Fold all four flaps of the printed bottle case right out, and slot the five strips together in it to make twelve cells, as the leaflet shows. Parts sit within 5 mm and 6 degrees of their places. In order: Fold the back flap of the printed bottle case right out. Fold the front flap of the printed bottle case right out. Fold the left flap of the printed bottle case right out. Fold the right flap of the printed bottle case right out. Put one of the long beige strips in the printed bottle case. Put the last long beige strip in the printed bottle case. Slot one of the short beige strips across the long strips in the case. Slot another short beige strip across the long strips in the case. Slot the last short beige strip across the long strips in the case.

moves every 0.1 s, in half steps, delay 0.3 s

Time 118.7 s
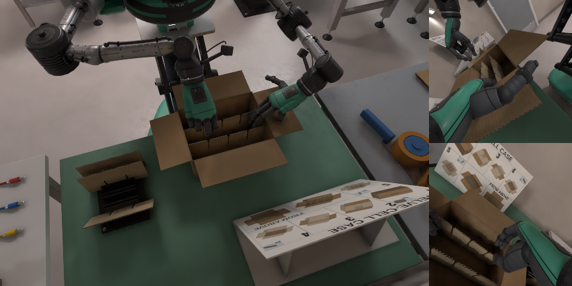C559 R493659364500600502532502405014t515532624i524561625m506562625r490540566l479539560e397618391 L544683388487599495595514529066t615459551i523380617m504377622r486379616l483460555e569660474

R419498423502500502500
R420500425
R420498423502502500500
R419500423
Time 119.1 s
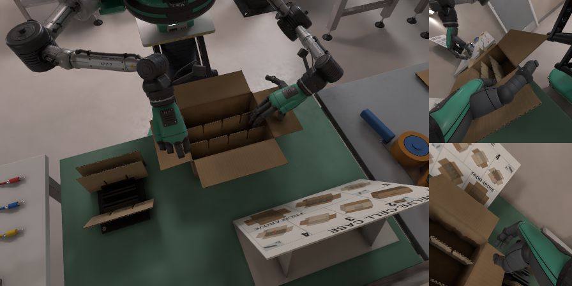C559 R473659345499600504531504405014t515532624i524561625m506562625r490540566l479539560e385618395 L544683388487599495595514529066t615459551i523380617m504377622r486379616l483460555e569659474

R419500423e484494507
R420500425502500502500
R420500425502502502500
R427508433
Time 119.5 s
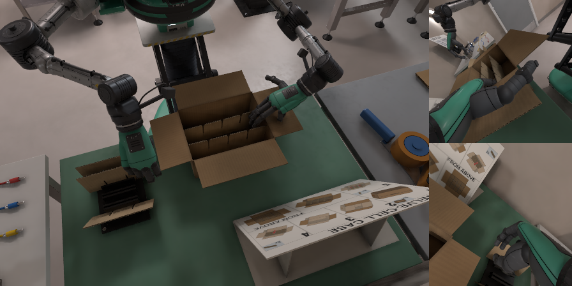C559 R456659329499600506530506405014t515532624i524561625m506562625r490540566l479539560e378618397 L544683388487599495595514529066t615459551i523380617m504377622r486379616l483460555e569659474

R436518445
R459538471
R481554494500500500500
R493540503
